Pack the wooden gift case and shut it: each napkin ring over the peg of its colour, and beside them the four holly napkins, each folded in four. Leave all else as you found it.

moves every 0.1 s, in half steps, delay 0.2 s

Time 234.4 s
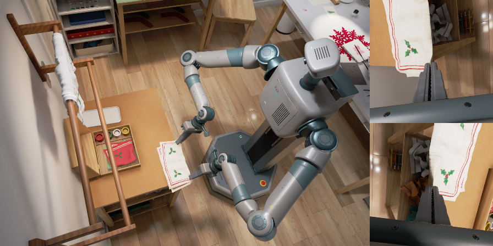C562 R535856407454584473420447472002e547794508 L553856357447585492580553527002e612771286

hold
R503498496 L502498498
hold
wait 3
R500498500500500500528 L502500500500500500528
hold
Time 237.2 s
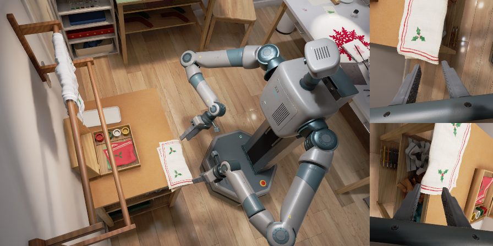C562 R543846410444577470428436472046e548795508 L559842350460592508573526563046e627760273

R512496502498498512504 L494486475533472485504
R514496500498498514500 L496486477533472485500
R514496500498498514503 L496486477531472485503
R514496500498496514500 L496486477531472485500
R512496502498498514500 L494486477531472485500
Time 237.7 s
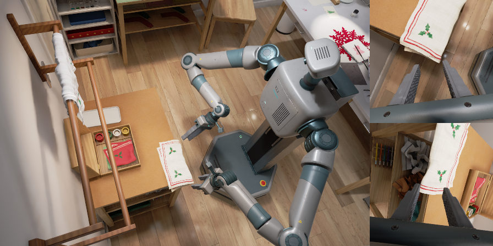C562 R546845410438571468435430471053e549798507 L558839345468592522560502580053e636758269

R510496504498498514500 L494488477533472485500
R512498502498498512505 L493490481533472485505
R512500502496496512500 L490496484535476486500
R510502502496496512503 L490506488535478486503
R508506501496496513500 L489514492537480486500
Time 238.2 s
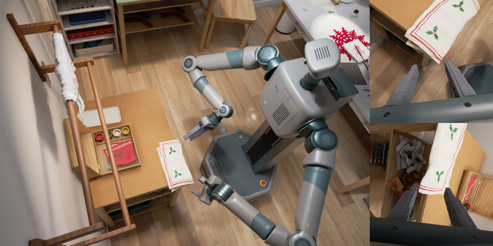C562 R548845410432565465442424471058e551801506 L557838340472588538542476588058e642758266

R506508501494498513503e508510503 L489520494539482484503
R506508501494498511500e509510506 L489522494539484484500
R506508501494498511503e511510508 L487522494539484486503
R508508501494498511500e513514510 L487522496539482486500
R508508501492496511504e513512510 L487522496539482486504
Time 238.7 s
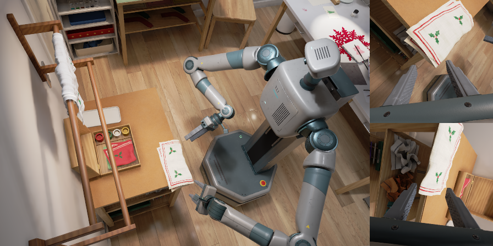C562 R549847410428557461450418473067e554804508 L554842339476578558526448581067e645765267

R508508503492496511500 L487520496539482486500
R508508503494496511503 L485520495539484486503
R506506501494498513500 L485520495539484484500
R506506501494498513503 L485520493539484484503
R508508501492498511500 L485520493539484484500
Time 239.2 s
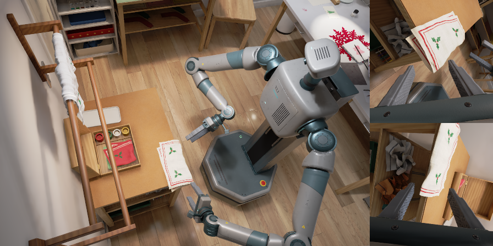C562 R550849410424548457458412477077e557807510 L550847337475560576508423563077e646776269

R508508501492496511500 L485520493539484486500
R508508503494496511500 L487520494539484486500
R508506501494496511503 L487518494536484488503
R508504501494498509500 L489514494528486488500
R506504501 L490510496520490491500
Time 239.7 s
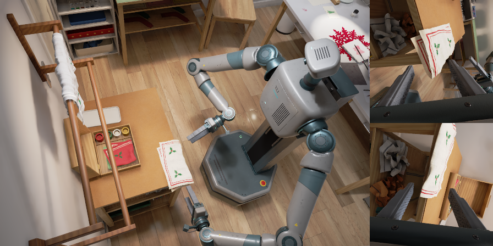C562 R551851410421540453465408480080e560810511 L547851336472541587494409541080e644788275

hold
L500500500504498499500
hold
hold
L499502504502500500500
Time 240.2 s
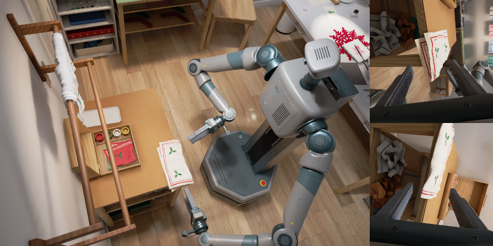C562 R552851410420538452467407481080e561811512 L546853335470534589489406533080e644792277

L497506508504500501500
L496512513508500503500
L493516517512500504503
L491522519513500504500
L490524521515500505500
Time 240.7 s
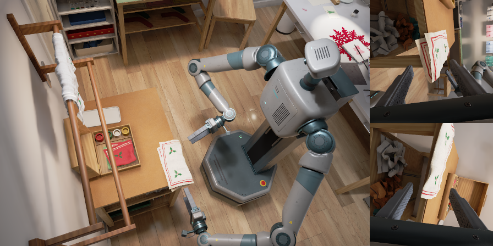C562 R552851410421538453467407481080e561811512 L545854336469531590490405529083e642795279

L489524520515500507500
L490524521515500507500
L493518517512500504500
L496512512508500503500
hold
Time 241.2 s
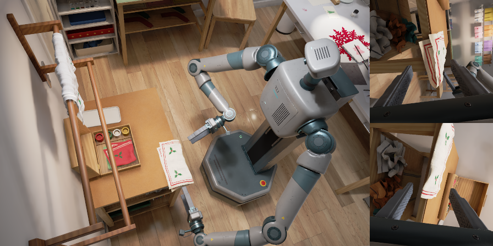C562 R552851410421538453467407481080e561811512 L543860340469519593494402518083e637804287

L499502504
hold
hold
hold
L501496504
L498496510
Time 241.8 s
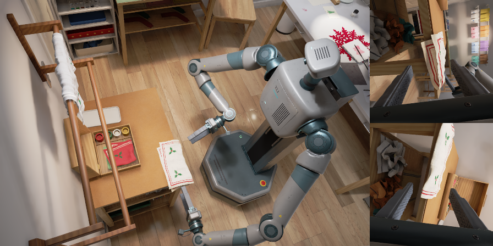C562 R552851410421538452467407481080e561811512 L543861341468518593495402517083e636805289

L497494518
L494492525
L491490531
L490488535
L490488535
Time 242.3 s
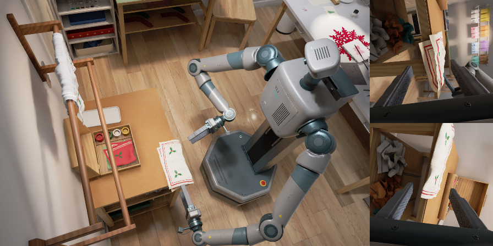C562 R552851410420538453467407481080e561811512 L541860345468518593495402517083e636805289

L490488533
L494490525e491496503
L495492519e491496503
Le493498503
L499496506500500500492
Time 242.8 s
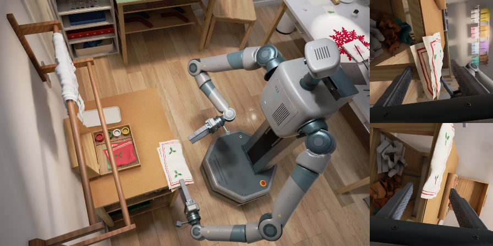C562 R552851410420538453467407481080e561811512 L539858350468518593495402517083e635805289

L502496502
L502496500
L502496498500498500492
hold
L502498500500500500492
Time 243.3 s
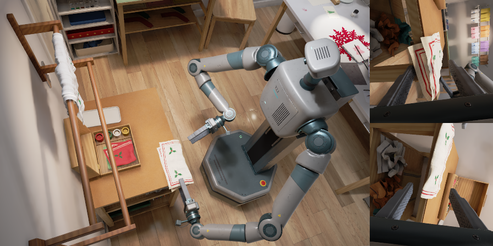C562 R552851410421538452467407481080e561811512 L539858351468518593494402517067e635804289

L502498500
L502498502500500500492
hold
L502498500500500500492
hold
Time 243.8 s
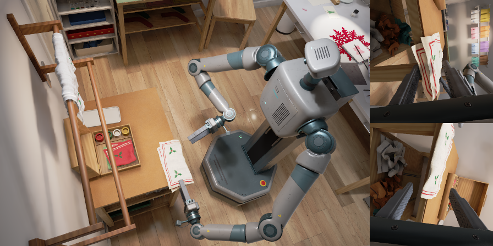C562 R552851410421538452467407481080e561811512 L539858351468518593494402517051e636805289

L502498500500500500496
hold
L502498502500500500492
hold
L502498502500500500492
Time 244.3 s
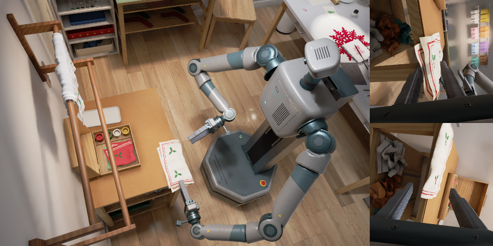C562 R552851410421538452467407481080e561811512 L539858350468518593494402517031e636805289

hold
L502496500500500500492
hold
L502498500500500502494
hold
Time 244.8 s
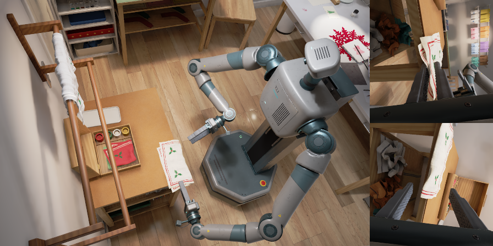C562 R552851410421538452467407481080e561811512 L539858350468518593494402517015e636805289

L502498502500500500497
hold
L502498502500500500497
hold
hold
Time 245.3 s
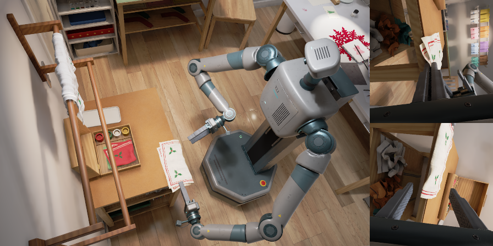C562 R552851410420538452467407481080e561811512 L539858350468517593494402516002e636805289

hold
L502496500
L502496498
L503496494
L504496490
L506496489
L506496489
L506496489
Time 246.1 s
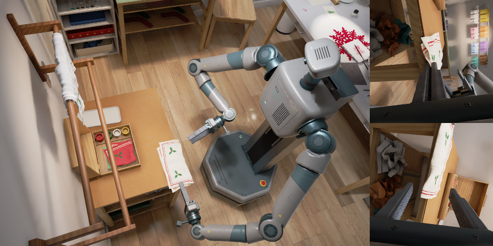C562 R552851410421538452467407481080e561811512 L540858349468517593495402516002e636804289

L506496491
L503496492
L503496494
hold
hold
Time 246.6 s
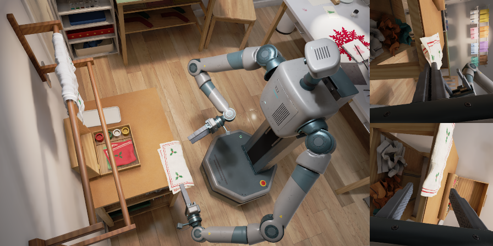C562 R552851410420538452467407481080e561811512 L540857347468517593495402516002e637804288

hold
L502494502498500500500
L501490504494500497500
L501482504487500496500
L501474506481500493500
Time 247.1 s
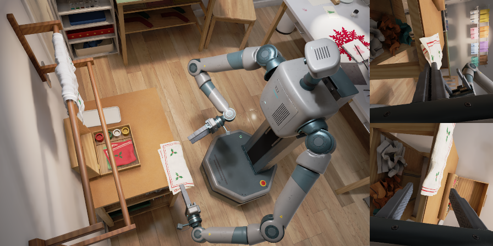C562 R552851410421538452467407481080e561811512 L541857347468518593494402517002e637803287

L499466506475500492500
L498462510471500491500
L498458510467500490500
L498460514465500488500
L497462518465500488500
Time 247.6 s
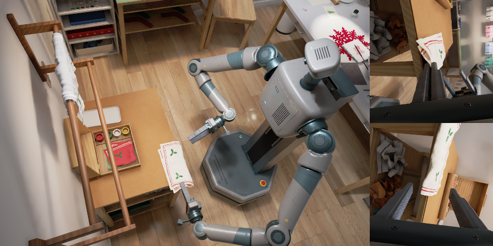C562 R552851410420538453467407481080e561811512 L540851348470536588488407534002e638792279

L495464519465500488500e463410478
L494464521465500488500
L494464521465500488500
L494466523465500488500
L494470525465500488500
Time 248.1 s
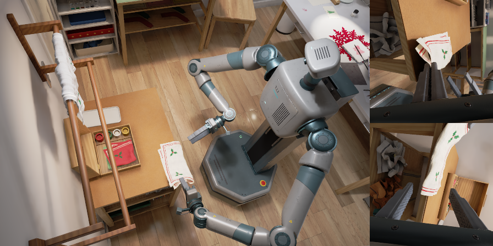C562 R552851410420538453467407481080e561811512 L539843352474559576481419556002e632773274

L491472529465500488500
L491474531465502488500
L491474531463500488500
L490474533463500488500
L490476535465500488500
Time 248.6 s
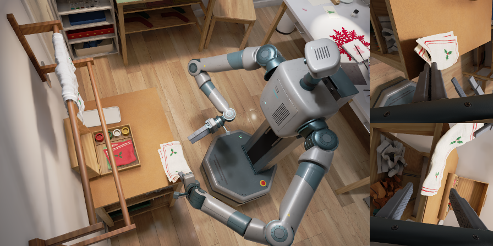C562 R552851410420538453467407481080e561811512 L537837359480580557474440576002e619754277

L490478535465500488500
L490482537465500488500
L490484537467500489500e423432574
L488486537467500489500
L490488537467500489500
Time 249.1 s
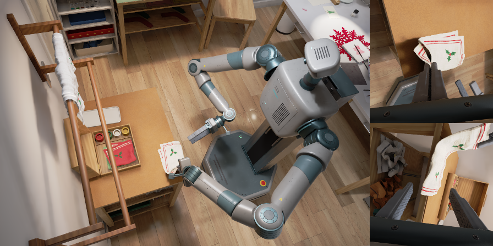C562 R552851410420538453467407481080e561811512 L534834365487592538471460587002e603738289

L490490539467500489500
L487492540469500491500
L487496540469500491500
L489498541471500491500
L489500541471500491500
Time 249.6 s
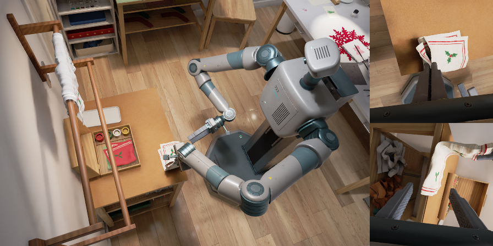C562 R552851410420538453467407481080e561811512 L531832373495599516468483593002e589728308

L489502541471500491500
R502498500 L489506541473500491500
L487506540473500491500
L488510538475500492500
L490514539475500492500
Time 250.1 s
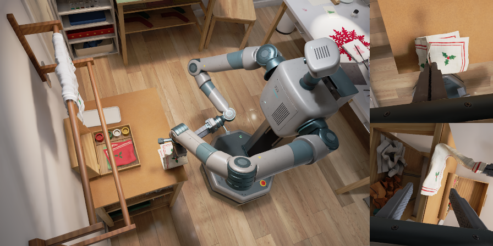C562 R552851410420538453467407481080e561811512 L529833382502600496468504595002e579726329

L490518537477500494500
L490520535477500494500
L490522535479500494500e479542588
L492526533481500495500e481560578
L493530529481500495500e487572569
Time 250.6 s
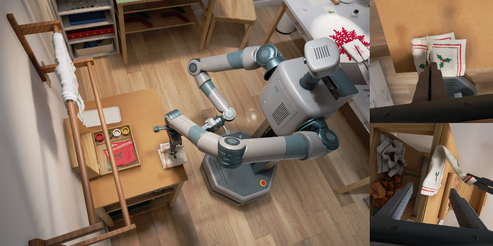C562 R552851410421538452467407481080e561811512 L526837390507598479468522592002e572731349

L493532527483500495500e490576563
L494536523485500495500e496572558
L495538519488500498500e498568550
L498540514490500498500e501566541
L500538510e501558533
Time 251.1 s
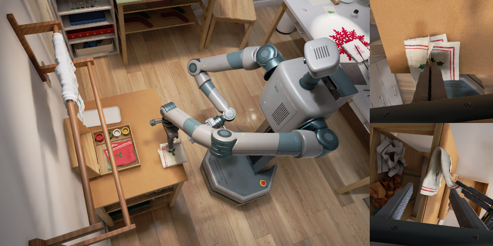C562 R552851410421538452467407481080e561811512 L524845396511594468469534589002e570745362

L501528508496500499500
L501518504
hold
hold
hold
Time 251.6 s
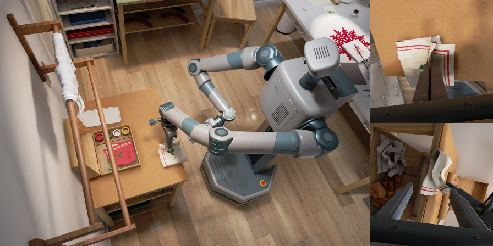C562 R552851410421538452467407481080e561811512 L523851397512593465470537588002e571752366

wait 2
L502500500498500500500
L502502498e501520508
L502506498496500497500e504530511
L502508498494500497500e505532517
L503510496e503526521
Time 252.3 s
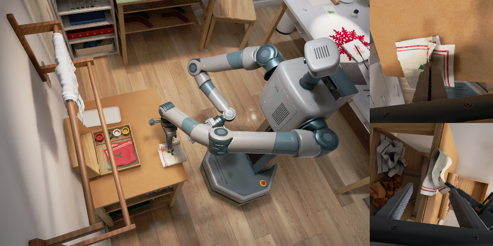C562 R552851410421538452467407481080e561811512 L523852397513592464470539587002e571754367

L502510498494500499500e502522527
L502508498494500499500e505520521
L502504498496500499516e503514517
L502502498
hold
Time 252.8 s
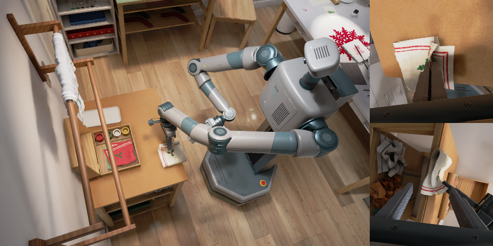C562 R552851410421538452467407481080e561811512 L523854397514591460470542586002e571758370

hold
hold
hold
L502498502
L499496506502500502500
L498496514504500503500
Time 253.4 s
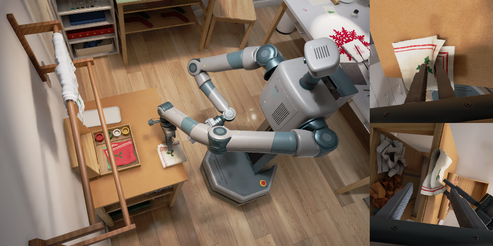C562 R552851410421538452467407481080e561811512 L523854397514591460470542586018e571759371

L494494521508500503500
L493494527510500504500
L493492529510500504500
L493492527510500504500
L491490527510500504503
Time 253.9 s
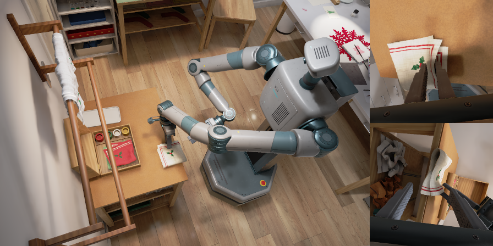C562 R552851410421538452467407481080e561811512 L522853402512593464470538588018e571758372

L492480523512500504500
L494470521512500504500
L496458513513500504500
L497448506515502505504
L501442492517504505500
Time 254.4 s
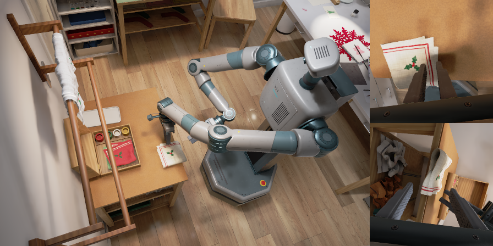C562 R552851410421538452467407481080e561811512 L520849407510595472469530590021e571755370

L507442473517506505503
L512442449520510503500
L518444430522516504500
L522444416524518504500
L525444409526520504506
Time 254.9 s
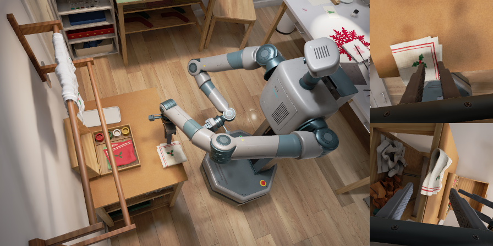C562 R552851410421538452467407481080e561811512 L521838400505599484473517595028e571745350

L526444407526520502500
L526446405524520502500
L526446405524520502500
L526446405524522502505
L526446407524520504500
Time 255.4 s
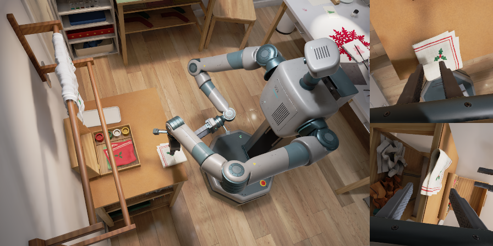C562 R552851410421538452467407481080e561811512 L525827381501600501488499599034e581739320

L525450413522520504500
L520458428518516503500
L514470450512512500500
L509482473506506499500
hold
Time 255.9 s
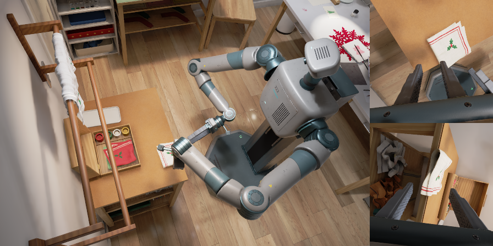C562 R552851410421538452467407481080e561811512 L529817364500599516502484599039e594738300

hold
L502498498
hold
hold
hold
R501500496500500502500 L505494497500502502500
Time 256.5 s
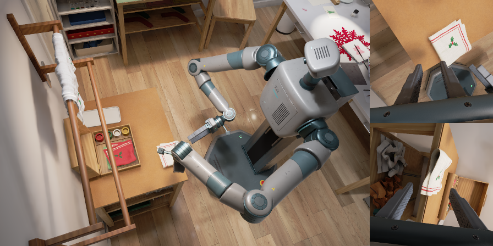C562 R552851410421538452467407481080e561811512 L530816363501599517502483599039e595738298

R499504494497500504500 L505486493497506504503
R494508487497502508500 L506474487493514507500
R493514481494502511500 L508462479486520510503
R490516474494502513500e505520470 L510454475484524513500
R490518472492502513503e506520466 L511448471484526513500e513454492
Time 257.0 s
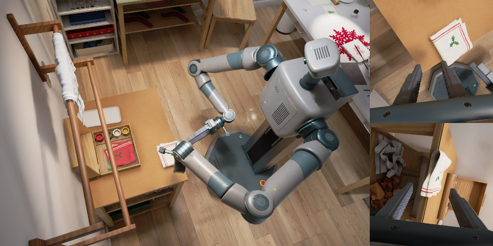C562 R551853408419534452471406483080e562813510 L530813361498599513509487599044e596735297

R488518472492504513500 L511448471484528513500
R488518474492504513500 L509446471482528513503
R486514473494504513500 L509448471481528515500
R482510477494504509500 L511448471481528515500
R475506478497504508500 L511446471482528513500
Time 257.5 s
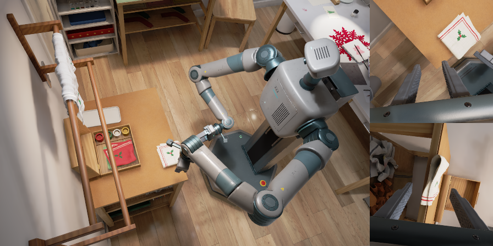C562 R548857402415523453479403489083e563817503 L532803355489599502529501596047e600725295

R471504479497506506500 L511446473482528513504
R469500481499506504500 L509446473482526513500
R469500481500506502500e492498474 L509446473482526513500
R468498483500506502500e490494476 L509446473484528513500
R468498485498506502500e492496476 L509446473484528513503
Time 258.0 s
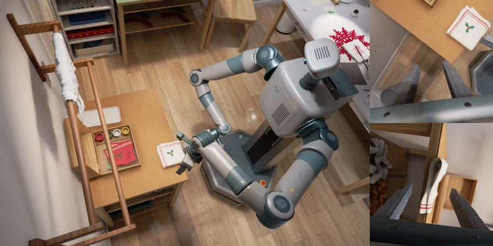C562 R541858397412519456483402491083e564819498 L534791348478597491548519586051e605718292

R476498488498504502500 L509446473484528513500
R483498491 L509446473481528515500
R493500495500502502500 L509444473481528515500
R496498497500502502492 L508444475481528515503
R502498500 L510444475482526513500
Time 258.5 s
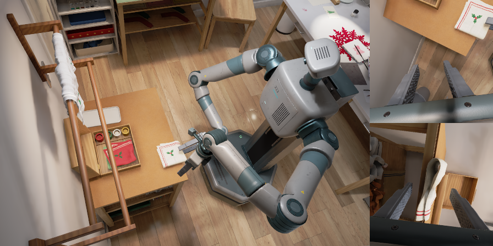C562 R537858395411517458484402493083e562818495 L535779342465592485561535571057e612712288

R504496503500500500492 L508444475482526513500e537474482
R506496503500500500492 L508446475482526513500e540476480
R506496503500500500492 L508444475482528513503e542478481
R508498503500500500492 L510448477484528513500
R506498503500500500492 L508448479484526513500
